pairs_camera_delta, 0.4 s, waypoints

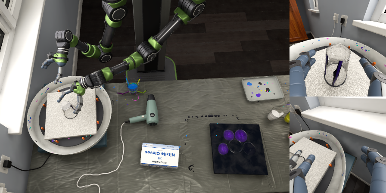R -555 -133 1438, -62 72 30, -64 -69 35, 116, tips 0 -67 145, 12 66 146, -12 66 147. L -439 53 1399, -51 86 -2, -83 -49 25, 112, tips 0 65 146, 12 -63 147, -12 -64 147. Camera 1469, -1 -44 -90

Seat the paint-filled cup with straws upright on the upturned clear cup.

R: position x=+0 y=+0 z=+0 rotation rx=+0.2 ry=-0.3 rz=-0.3 grip=-1 thumb thumb_x=+0 thumb_y=+0 thumb_z=+1 index index_x=+0 index_y=-1 index_z=+1 middle middle_x=+0 middle_y=-1 middle_z=+1 | L: position x=+5 y=-16 z=-9 grip=+4 thumb thumb_x=+0 thumb_y=+2 thumb_z=+0 index index_x=+0 index_y=-3 index_z=+0 middle middle_x=+0 middle_y=-2 middle_z=+0
